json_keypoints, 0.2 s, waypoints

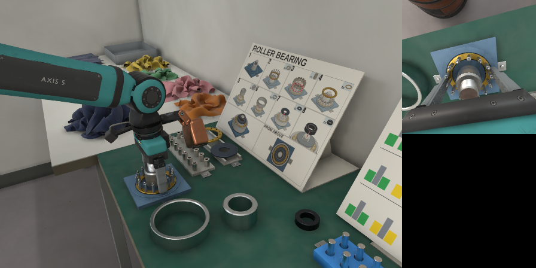R 642 -151 29, 0 0 -100, 43 90 0, 97. Camera 194 -679 486, 69 57 -45, 61 -79 -6
{"arm": {"points": [642.1, -150.9, 148.9, 617.0, -204.1, 29.0, 667.5, -98.4, 28.8]}}

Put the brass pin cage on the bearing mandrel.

{"arm": {"points": [642.0, -151.0, 147.7, 614.0, -209.9, 27.8, 670.0, -92.5, 27.6]}}
